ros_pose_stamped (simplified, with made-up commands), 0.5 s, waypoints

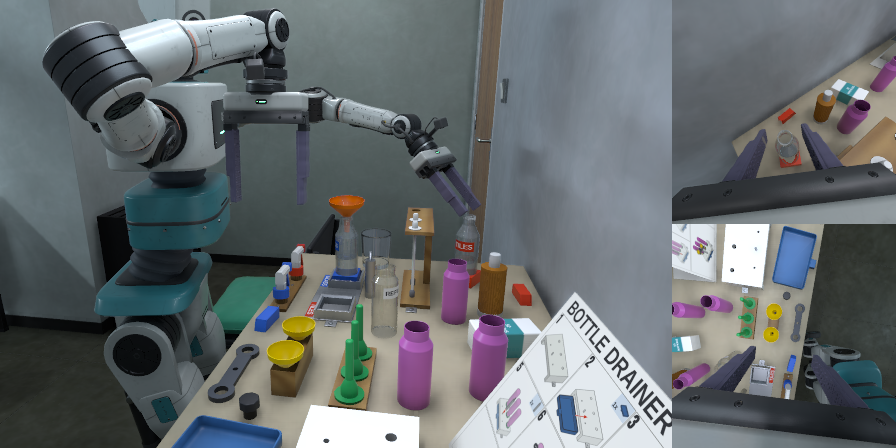R 267 -301 304, -2 -7 -100, -97 23 0, 103. L 717 12 195, 51 -48 -71, -68 -73 0, 63. Base. Camera 337 -1082 483, 5 96 -28, 100 -6 -1
right_pose: {position: {x: 0.2668, y: -0.3008, z: 0.3035}, orientation: {x: 0.619, y: -0.785, z: 0.022, w: 0.027}}
right_gripper: {position: 0.1029}
left_pose: {position: {x: 0.7173, y: 0.0123, z: 0.1945}, orientation: {x: 0.859, y: -0.340, z: 0.355, w: 0.141}}
left_gripper: {position: 0.0632}
base: {forward: 0.0000, left: 0.0000, turn_left: 0.000}

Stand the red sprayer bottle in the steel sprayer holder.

right_pose: {position: {x: 0.2667, y: -0.3009, z: 0.3035}, orientation: {x: 0.619, y: -0.785, z: 0.022, w: 0.027}}
left_pose: {position: {x: 0.7223, y: 0.0068, z: 0.1725}, orientation: {x: 0.860, y: -0.339, z: 0.355, w: 0.139}}
